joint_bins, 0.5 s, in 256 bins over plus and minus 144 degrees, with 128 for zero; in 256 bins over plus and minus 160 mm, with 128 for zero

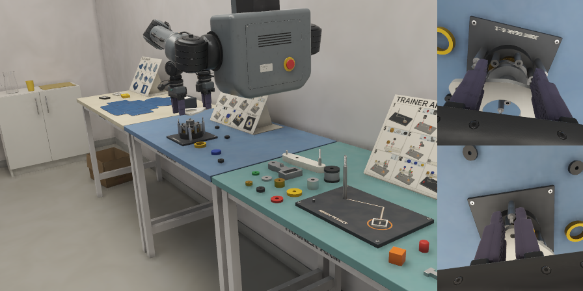R joints 100 6 -120 58 -70 23 53, 612 -99 146, 0 -1 -100, -100 -3 0, 16. L joints 103 -1 -129 58 -62 31 64, 607 58 146, -1 1 -100, 100 4 -1, 56. Torso joints 473. Base. Camera -1280 895 601, 84 -46 -30, -50 -86 -7

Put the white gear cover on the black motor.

125 126 128 125 129 127 129 44 125 128 127 125 129 127 125 152 128 128 128 128
